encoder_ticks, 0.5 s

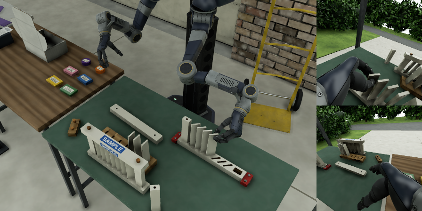R joints 20 32 -28 102 52 -87 22, 482 -21 183, -22 60 -77, 94 34 0, 96, tips 15 -12 123, 21 106 124, 4 106 125, -13 107 122, -28 104 102. L joints 40 63 83 72 1 -92 -32, 380 669 137, 71 -33 -62, -46 -89 -5, 7, tips 15 -35 124, 24 -57 126, 6 -57 126, -11 -43 56, -22 -42 51. Torso joints 552. Base. Camera 1039 1205 1109, -41 -60 -69, -82 58 -2
2270,2414,1729,3204,2640,1062,2298,96,15,-12,123,21,106,124,4,106,125,-13,107,122,-28,104,102,2505,2759,2994,2868,2055,1004,1687,7,15,-35,124,24,-57,126,6,-57,126,-11,-43,56,-22,-42,51,552,0,0,2048

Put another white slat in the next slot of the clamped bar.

2270,2414,1729,3204,2640,1062,2298,96,15,-12,123,21,106,124,4,106,125,-13,107,122,-28,104,102,2511,2759,2993,2866,2055,1000,1685,10,15,-35,124,24,-59,126,6,-59,126,-10,-41,63,-21,-40,56,552,0,0,2048
